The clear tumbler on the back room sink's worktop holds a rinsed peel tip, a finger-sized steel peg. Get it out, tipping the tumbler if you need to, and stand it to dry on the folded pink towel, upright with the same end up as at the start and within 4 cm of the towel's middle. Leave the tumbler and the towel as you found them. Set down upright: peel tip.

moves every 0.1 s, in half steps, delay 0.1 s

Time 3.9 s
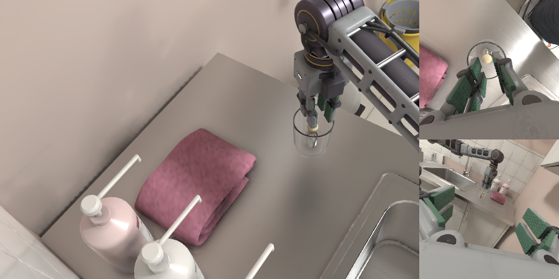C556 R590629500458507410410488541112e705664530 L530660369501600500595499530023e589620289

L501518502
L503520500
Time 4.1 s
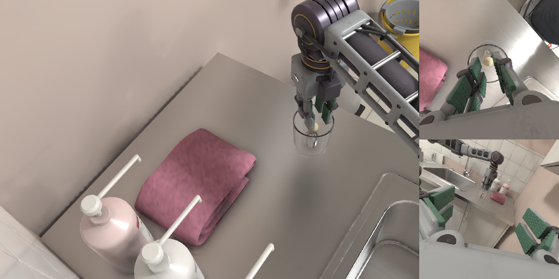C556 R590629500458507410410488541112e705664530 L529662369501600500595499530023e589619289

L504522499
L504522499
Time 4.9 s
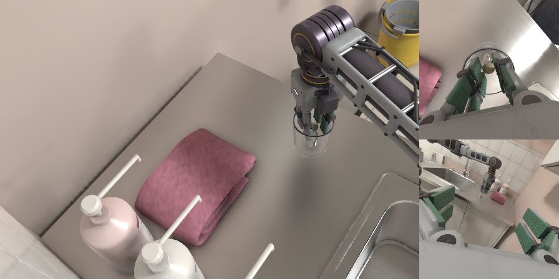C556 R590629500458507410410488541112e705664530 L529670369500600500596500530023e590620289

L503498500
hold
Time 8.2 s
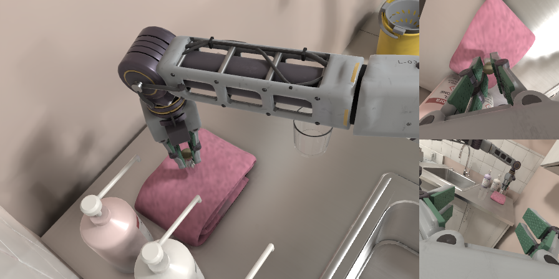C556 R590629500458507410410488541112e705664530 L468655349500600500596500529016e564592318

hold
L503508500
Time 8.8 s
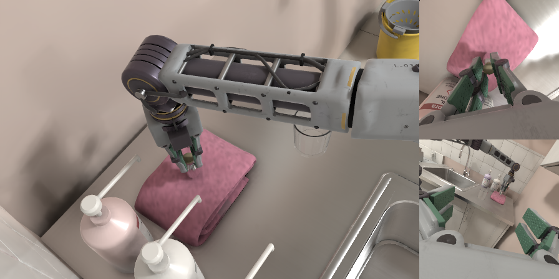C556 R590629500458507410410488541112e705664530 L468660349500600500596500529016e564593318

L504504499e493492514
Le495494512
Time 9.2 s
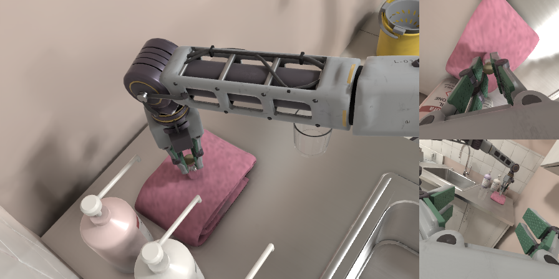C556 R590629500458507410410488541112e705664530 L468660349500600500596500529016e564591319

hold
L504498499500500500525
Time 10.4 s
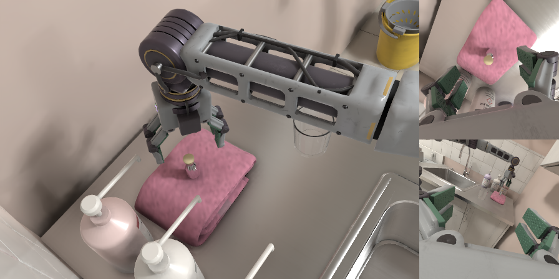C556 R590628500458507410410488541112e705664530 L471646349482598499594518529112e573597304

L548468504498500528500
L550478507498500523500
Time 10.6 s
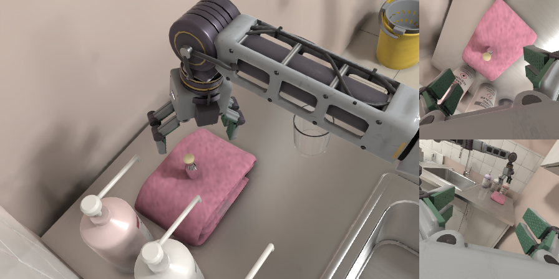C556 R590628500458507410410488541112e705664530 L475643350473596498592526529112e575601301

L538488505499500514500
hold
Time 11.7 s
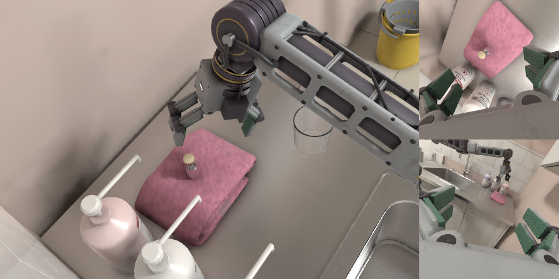C556 R590629500458507410410488541112e705664530 L481641350465594498589534529112e581612294

hold
L503496500
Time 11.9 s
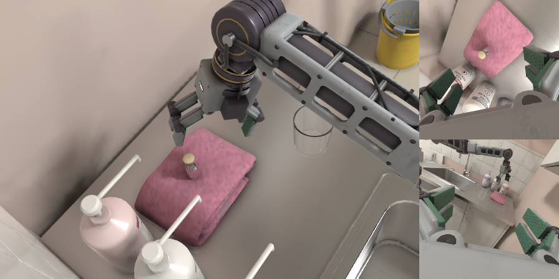C556 R590629500458507410410488541112e705664530 L481641350465594498589534529112e581612294

hold
hold
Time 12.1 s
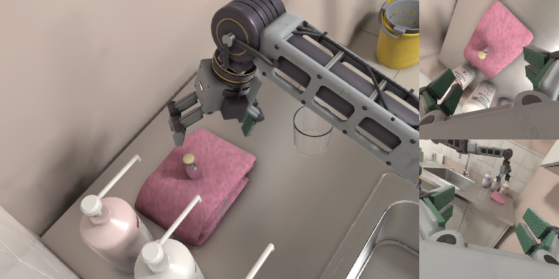C556 R590629500458507410410488541112e705664530 L481641350465594498589534529112e581612294

hold
hold
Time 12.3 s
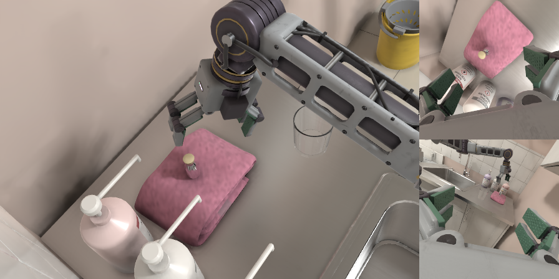C556 R590629500458507410410488541112e705664530 L481641350465594498589534529112e581612294

hold
hold
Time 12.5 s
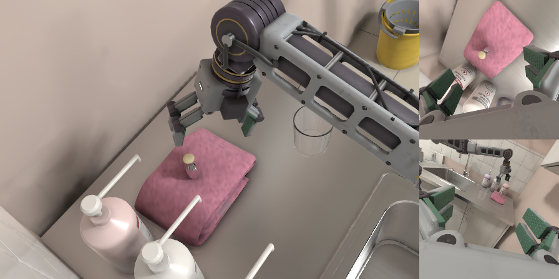C556 R590629500458507410410488541112e705664530 L481641350465594498589534529112e581612294

done
